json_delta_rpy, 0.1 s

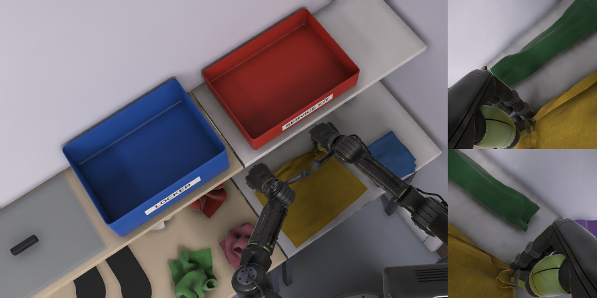R 620 -200 27, 7 0 -100, 100 -2 7, 0, tips 15 39 125, 21 51 126, 4 53 127, -13 47 121, -27 49 109. L 622 11 27, 7 0 -100, -100 1 -7, 0, tips 15 -42 124, 22 -54 126, 3 -51 125, -13 -47 122, -28 -49 109. Base. Camera 51 321 1932, 36 -13 -92, -55 -83 -10

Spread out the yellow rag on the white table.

{"right": {"thumb": {"thumb_x": -0.1, "thumb_y": -4.0, "thumb_z": 1.6}, "index": {"index_x": 0.3, "index_y": 2.2, "index_z": 1.1}, "middle": {"middle_x": -0.4, "middle_y": 2.3, "middle_z": 0.7}, "ring": {"ring_x": 0.0, "ring_y": 1.3, "ring_z": 1.0}, "little": {"little_x": -1.0, "little_y": 1.6, "little_z": -0.1}}, "left": {"thumb": {"thumb_x": -0.7, "thumb_y": 4.0, "thumb_z": 2.9}, "index": {"index_x": 0.3, "index_y": -3.1, "index_z": 2.5}, "middle": {"middle_x": -0.4, "middle_y": -1.4, "middle_z": 0.5}, "ring": {"ring_x": 0.0, "ring_y": -1.4, "ring_z": 0.3}, "little": {"little_x": -1.5, "little_y": -1.7, "little_z": 0.1}}}
